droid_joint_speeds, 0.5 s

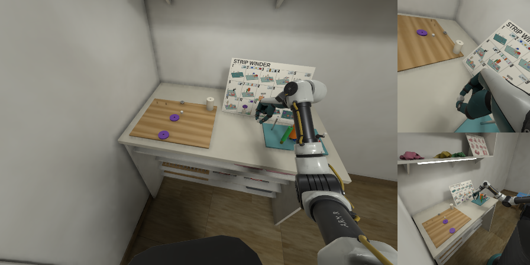R joints 42 32 85 51 -91 -7, 584 -366 133, -5 21 -98, 97 26 0, 4, tips 15 34 124, 16 60 126, 7 45 64, -10 42 57, -22 41 52. Torso joints 317. Base. Head -8 43. Camera 102 -16 598, 68 -10 -72, -14 -99 0

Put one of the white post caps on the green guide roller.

[0.08, 0.50, -0.32, 0.57, -0.07, -0.44, 1.00, 0.000, 0.000, 0.000, 0.000, 0.000, 0.000, 0.000, 0.000, 0.000, 0.000, 0.000, 0.000, 0.000, 0.000, 0.000, 0.000, 0.000, 0.000, 0.000, 0.00, 0.00]
